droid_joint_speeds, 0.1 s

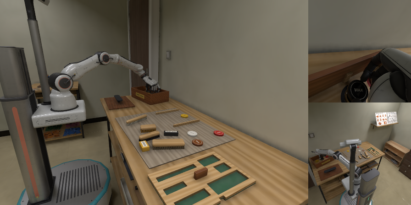R joints -27 59 51 -57 64 77, 849 280 56, 13 13 -98, 71 -70 0, 28, tips 23 33 155, 23 100 157, 9 64 90, -14 61 80, -31 59 73. Torso joints 478. Base. Camera 197 -1178 440, 40 87 -29, 91 -41 1

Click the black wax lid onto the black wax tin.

[-0.01, 0.04, -0.03, 0.00, 0.00, 0.01, 0.91, 0.000, 0.000, 0.000, 0.000, 0.000, 0.000, 0.000, 0.000, 0.000, 0.000, 0.000, 0.000, 0.000, 0.000, 0.000, 0.000, 0.000, 0.000, 0.00]
